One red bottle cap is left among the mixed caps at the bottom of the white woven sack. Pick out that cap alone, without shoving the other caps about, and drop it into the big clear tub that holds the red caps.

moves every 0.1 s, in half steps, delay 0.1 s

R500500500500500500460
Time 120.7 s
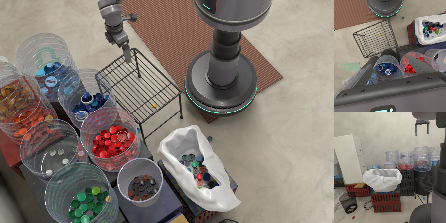C562 R435836503500600500556500417110e475703524

R510508497498506500460
R525522490496516498460
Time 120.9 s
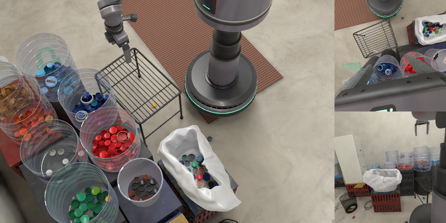C562 R436837503500600499555499416102e475703524

R548540480492532495460
R569560469489546493460
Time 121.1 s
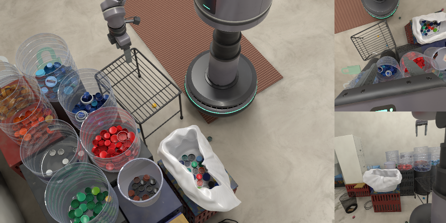C562 R441842501502600497545496411069e475705522

R583570465489554491467
R587572463487558487500
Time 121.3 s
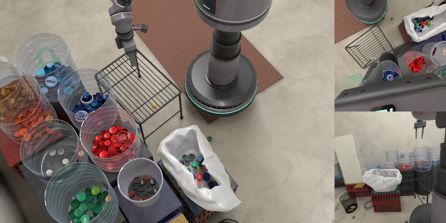C562 R450849497504600492525492404036e476709519

R587572463487558487500
R585574465487558485500
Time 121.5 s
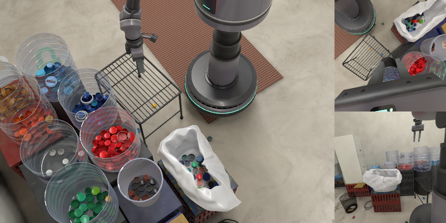C562 R460858492506599487502487401036e477715516

R587574463489558483500
R585572461489556483500
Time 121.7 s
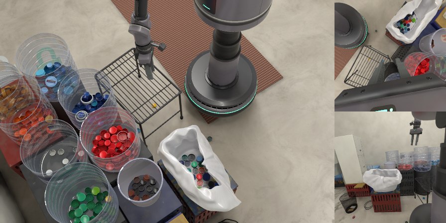C562 R470866489509598482479484404036e478722512

R583572463490556481500
R583574463490556479500
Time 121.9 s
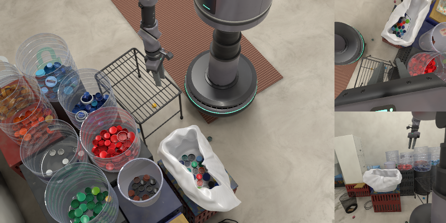C562 R479874485512597476458483411036e481729508

R585574461490556477500
R585574461492556477500
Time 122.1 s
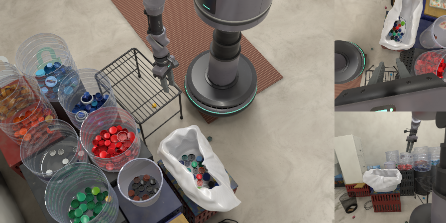C562 R489882480514595471439485422036e485739505

R585572463492554475500
R583570463492552473500
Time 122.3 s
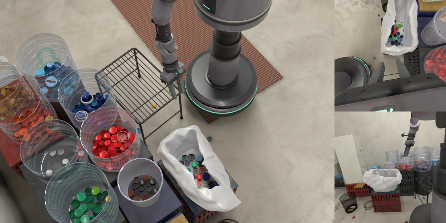C562 R498891476516593466423491437036e490748502

R569558469494544477500
R550542478495530484500
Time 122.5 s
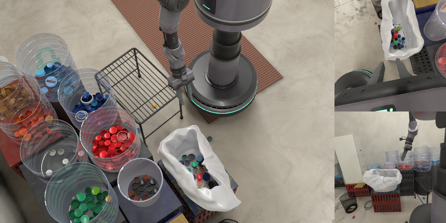C562 R506898473518591462412497452036e495756501

R527522486497516492500
R508508495496506498500
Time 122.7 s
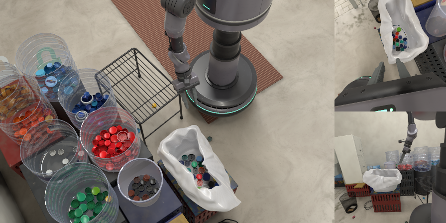C562 R510900471519590460409500458036e498760500

hold
hold
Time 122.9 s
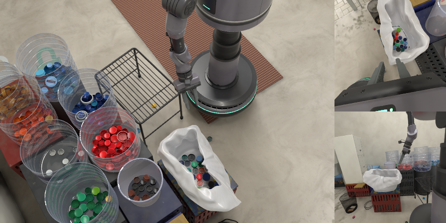C562 R510901471519589459409500459036e498760500

R500500500500500500478
R502502504500502500500
R503506512498506500500
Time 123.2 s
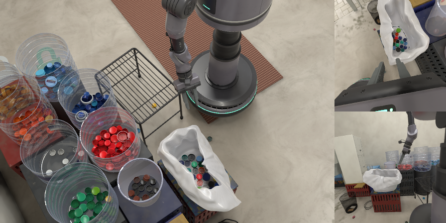C562 R510901471519589459409500459035e498760500

R506510523496510498500
R508512527496510498500
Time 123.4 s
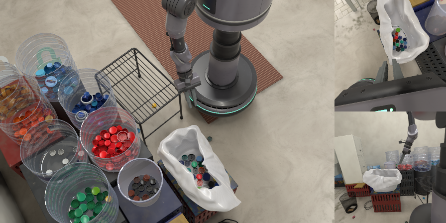C562 R510901473518589457408500461014e497762502

R506512523496508500500
R503508514498506500500
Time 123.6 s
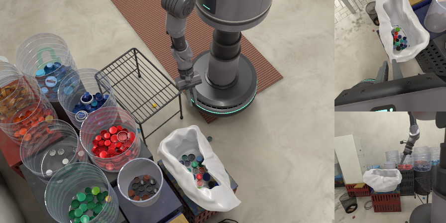C562 R511903476517588455406500465014e497764504

R503504508
hold
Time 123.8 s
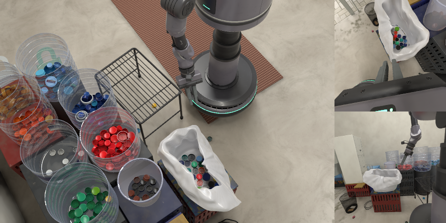C562 R512904478516588454406500467014e496764504

hold
hold
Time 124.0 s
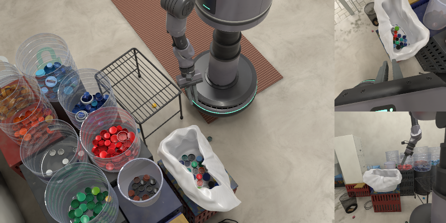C562 R512904478516588455406500467014e496764504

R498502500
R498508500e498508502
R500516500e498518500
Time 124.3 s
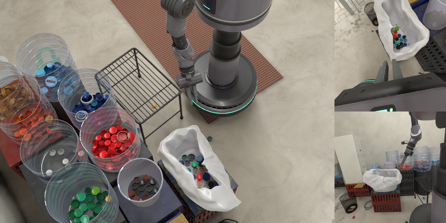C562 R511905478516588454406500467014e496765504

R500524500e500526500
R500532500e500534502
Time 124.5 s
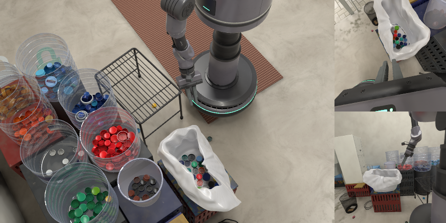C562 R511907478516588454406500467014e496768504

R500540500e502542502
R500548500e504548504
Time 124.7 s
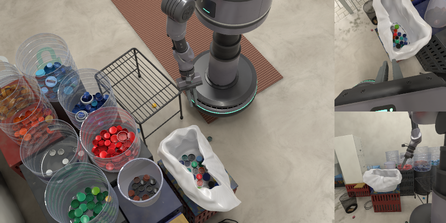C562 R512912478516588454406500467014e497773504

R500544500e502544502
R500540500e500540500
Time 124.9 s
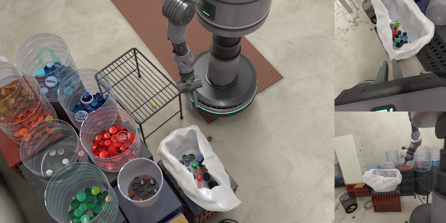C562 R511917478516588454406500467014e497778505

R500538500e500538500
R500534500e498536500
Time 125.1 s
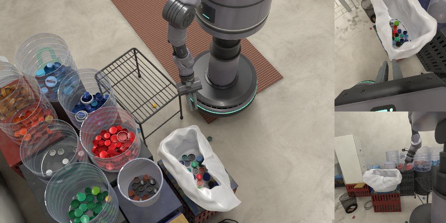C562 R511922478516588454406500467014e497782505

R500536500e498536500
R500540500e500542500
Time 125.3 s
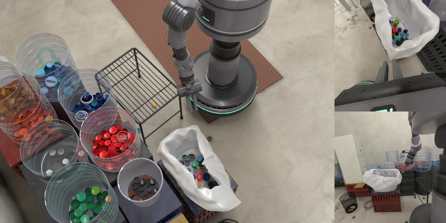C562 R511926478516588454406500467014e497786505

R502538500e500540500
R502536500e500536500
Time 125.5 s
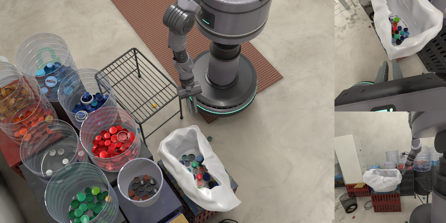C562 R512930478516588454406500467014e497791505

R500536500e500536500
R500536500e498538502
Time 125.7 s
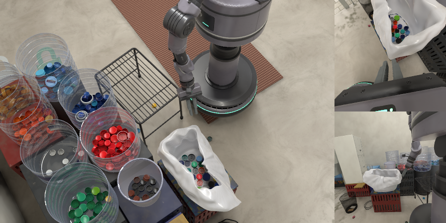C562 R512934478516588454406500467014e497795505

R500536500e498538500
R500540500e498540500
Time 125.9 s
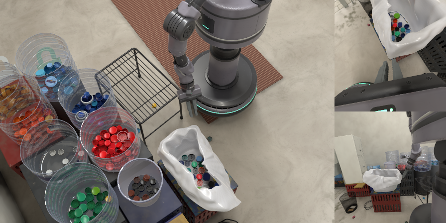C562 R512938478516588454406500467014e497799505

R500544500e500544502
R500540500e500540502
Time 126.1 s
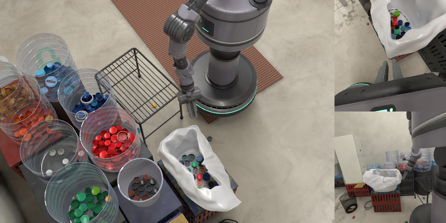C562 R512943478516588454406500467014e497804505

R500536500e498536500
R500538500e498538500
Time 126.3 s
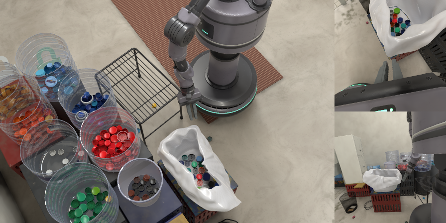C562 R512947478516588454406500467014e497808505

R500540500e498540500
R500542500e500542502
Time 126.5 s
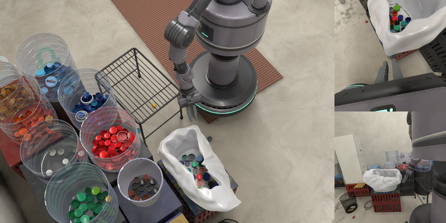C562 R512952478516588455406500467014e497813505

R500540500e500540502
R500536500e498536500
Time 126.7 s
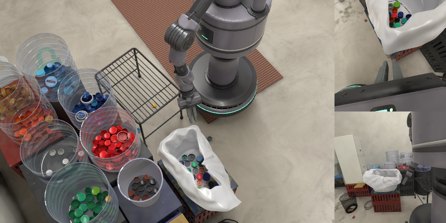C562 R512957478516588454406500467014e497817505

R500538500e498540500
R500540500e500542500
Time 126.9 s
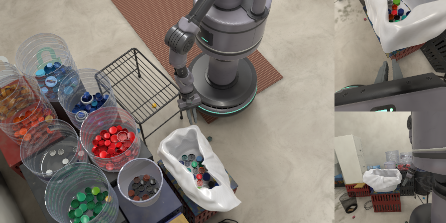C562 R512961478516588454406500467014e497822505

R500540500e500540502
R500536500e500538500
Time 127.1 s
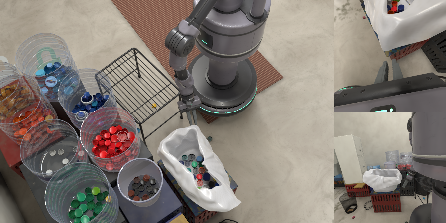C562 R512965478516588454406500467014e497826505

R500532500e498532498
R500526500e494526496
